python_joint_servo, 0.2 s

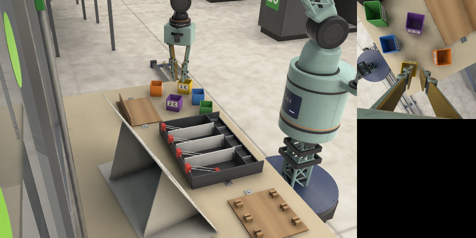R joints 17 33 121 0 27 -70, 638 -186 74, 0 0 -100, 80 -60 0, 24. Torso joints 122. Camera 1158 1164 754, -30 -79 -53, -94 35 1
arm.servo_j([0.297, 0.568, 2.113, -0.004, 0.464, -1.218])
arm.gripper.move(0.024)
torso.move(0.122)

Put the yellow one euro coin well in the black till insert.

arm.servo_j([0.295, 0.585, 2.125, -0.003, 0.429, -1.214])
